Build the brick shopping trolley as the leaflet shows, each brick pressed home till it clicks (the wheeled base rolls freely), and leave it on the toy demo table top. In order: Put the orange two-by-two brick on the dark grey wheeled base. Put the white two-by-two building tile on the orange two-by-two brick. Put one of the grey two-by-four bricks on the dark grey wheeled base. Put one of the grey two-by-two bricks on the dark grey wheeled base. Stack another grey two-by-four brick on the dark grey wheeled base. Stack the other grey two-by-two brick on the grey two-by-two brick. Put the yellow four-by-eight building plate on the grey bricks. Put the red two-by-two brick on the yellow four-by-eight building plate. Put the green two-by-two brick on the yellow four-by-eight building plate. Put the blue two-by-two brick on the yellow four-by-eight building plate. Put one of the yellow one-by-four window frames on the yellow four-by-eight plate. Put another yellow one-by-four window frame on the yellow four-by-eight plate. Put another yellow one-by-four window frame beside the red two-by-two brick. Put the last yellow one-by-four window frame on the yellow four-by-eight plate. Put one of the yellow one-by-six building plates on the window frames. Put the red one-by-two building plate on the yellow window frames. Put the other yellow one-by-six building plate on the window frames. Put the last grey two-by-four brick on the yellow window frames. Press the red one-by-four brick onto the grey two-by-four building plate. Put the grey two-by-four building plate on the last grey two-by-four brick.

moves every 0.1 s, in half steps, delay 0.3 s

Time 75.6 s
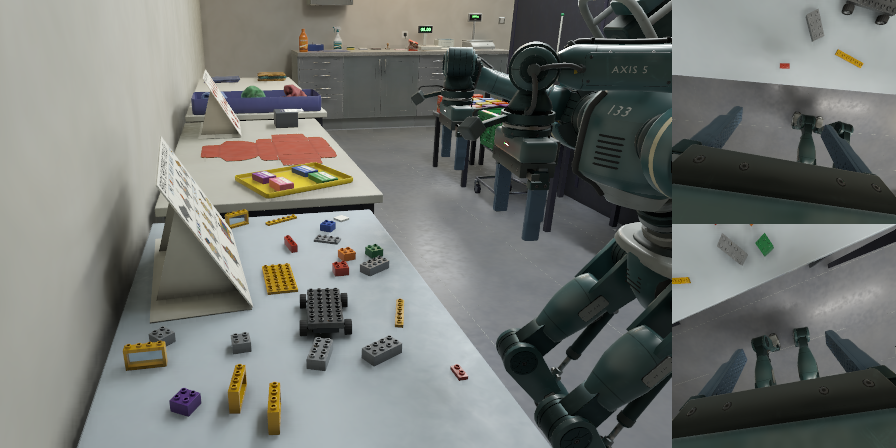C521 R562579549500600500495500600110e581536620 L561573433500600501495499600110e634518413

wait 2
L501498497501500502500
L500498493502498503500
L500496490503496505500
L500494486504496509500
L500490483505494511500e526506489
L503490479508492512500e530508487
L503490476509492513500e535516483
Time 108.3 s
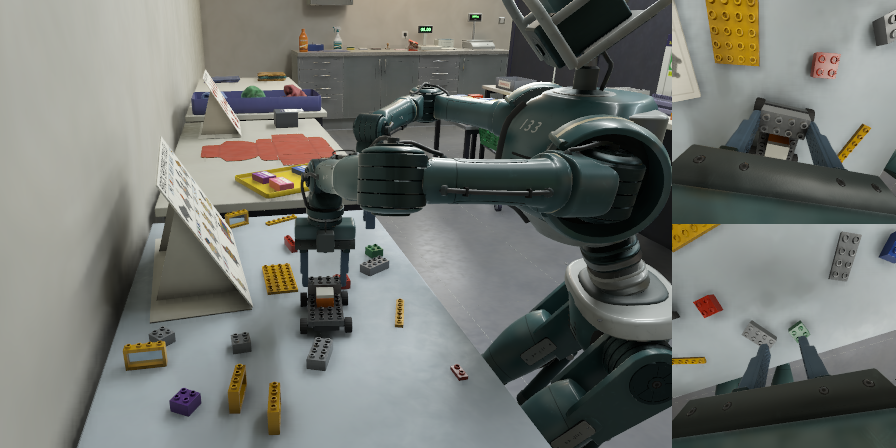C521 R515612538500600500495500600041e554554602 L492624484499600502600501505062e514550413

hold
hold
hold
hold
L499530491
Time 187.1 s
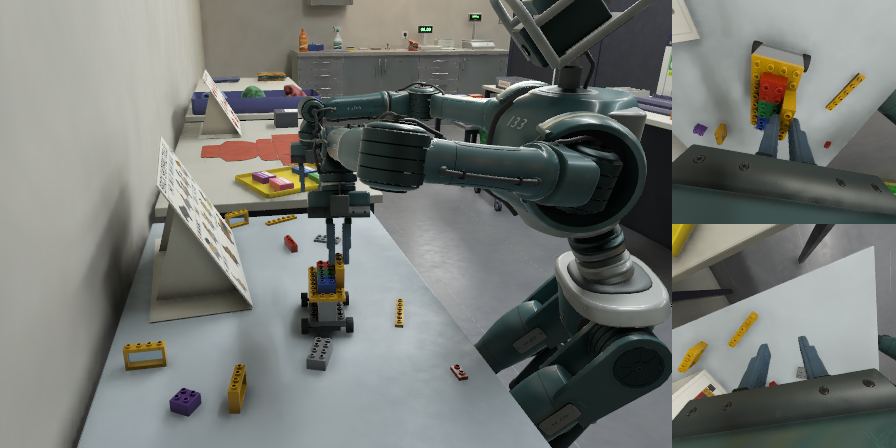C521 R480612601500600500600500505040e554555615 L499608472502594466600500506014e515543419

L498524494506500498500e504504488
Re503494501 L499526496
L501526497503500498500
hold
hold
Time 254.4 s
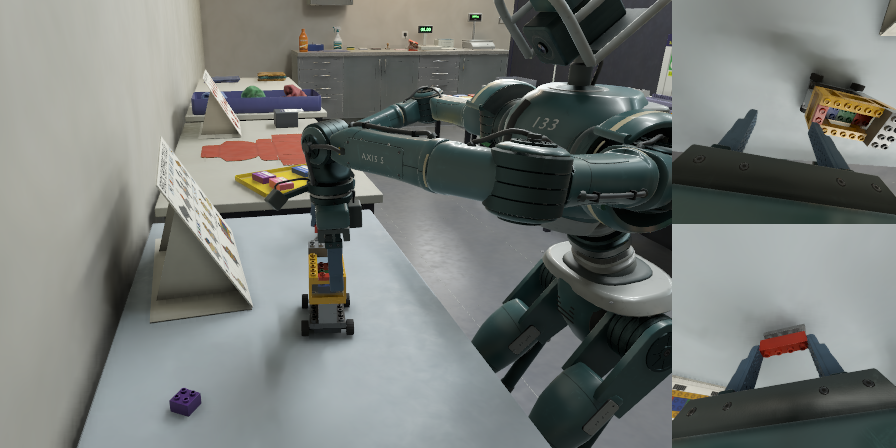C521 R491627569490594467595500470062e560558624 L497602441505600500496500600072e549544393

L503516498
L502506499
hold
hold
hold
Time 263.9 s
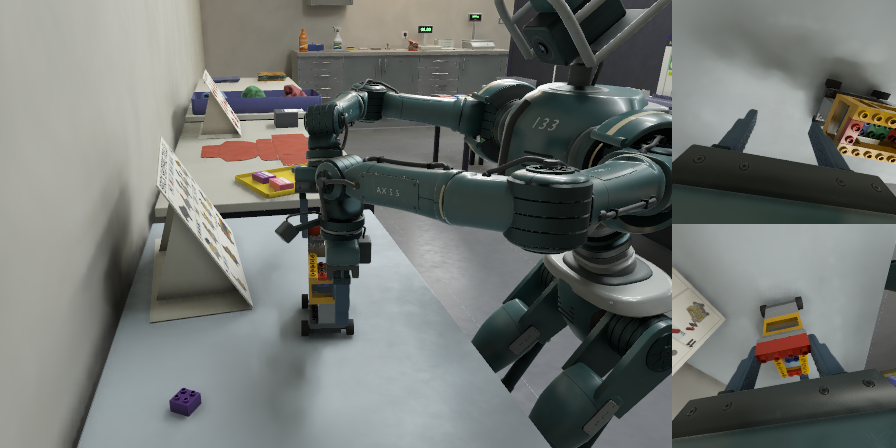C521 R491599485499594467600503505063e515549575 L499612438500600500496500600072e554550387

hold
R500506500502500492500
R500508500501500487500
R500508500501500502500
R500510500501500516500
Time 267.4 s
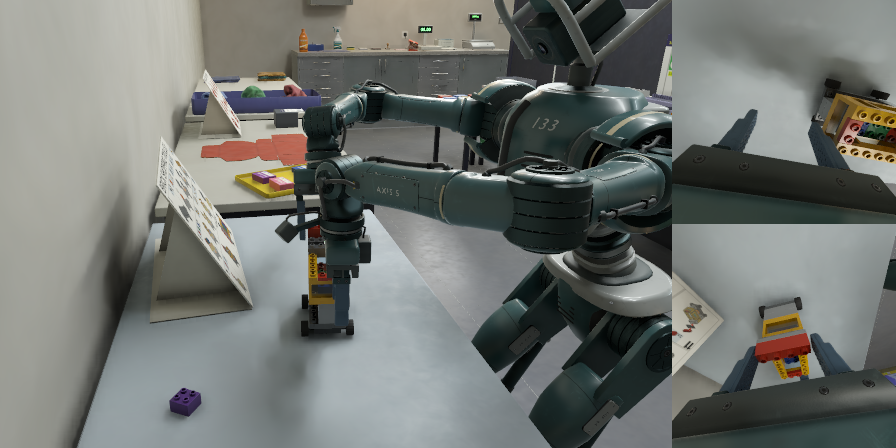C521 R491600485501594467600500504072e515549574 L499612438500600500496500600072e554550387

R501456502 L506442501e506468498
R507440503500500500538 L508422502e506464501
R523430506 L517410503
R542428508 L525410505
R547432509e513460515 L536430507
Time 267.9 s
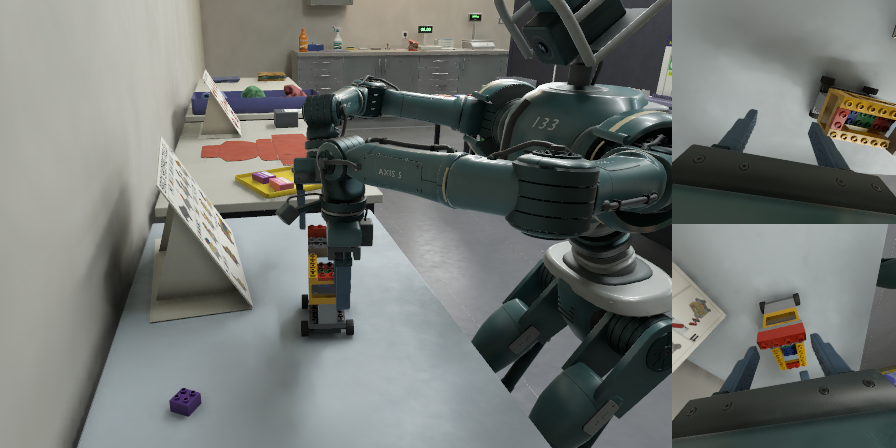C521 R491593485501594466600500504072e515547574 L499603438500600500496500600072e554546387

R542442508 L542458508
R531456506 L539482507
R519472504 L532494505
R511486502 L518500502
R503496501
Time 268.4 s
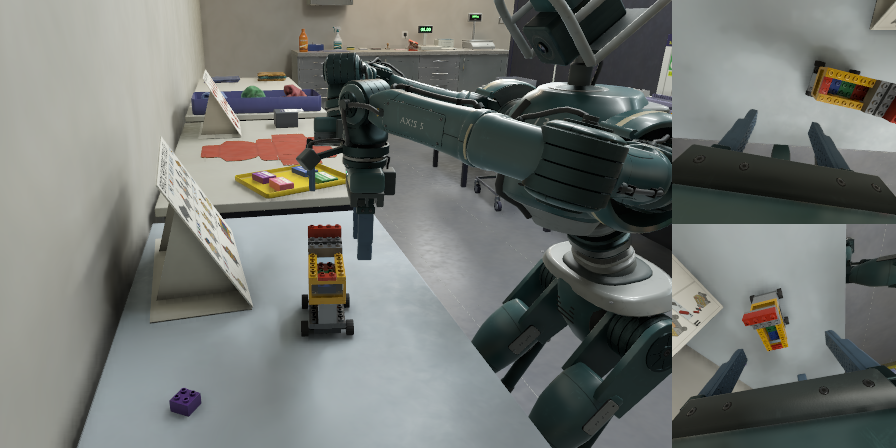C521 R501575487501594466600500504110e518537577 L508585440500600500496500600072e558538385

hold
hold
hold
hold
hold
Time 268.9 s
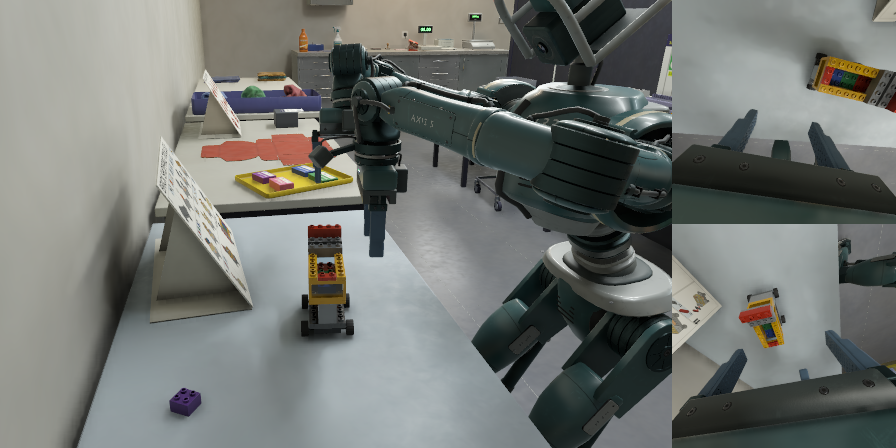C521 R503573488501594466600500504110e519536578 L511585440500600500496500600072e560537383

hold
hold
hold
hold
hold
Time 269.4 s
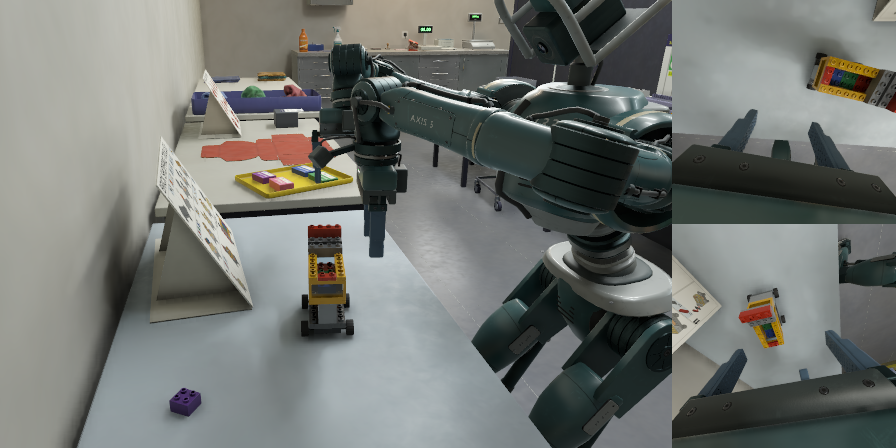C521 R503573488501594466600500504110e519536578 L511585440500600500496500600072e560537383

hold
hold
hold
hold
hold
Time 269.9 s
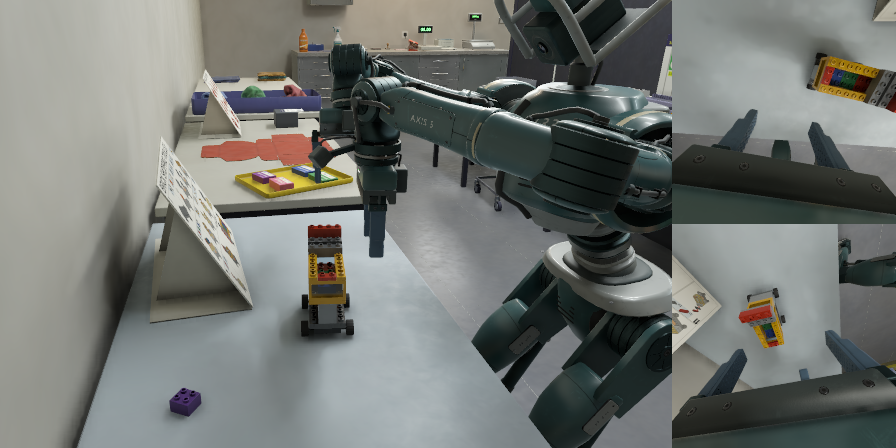C521 R503573488501594466600500504110e519536578 L511585440500600500496500600072e560537383

done
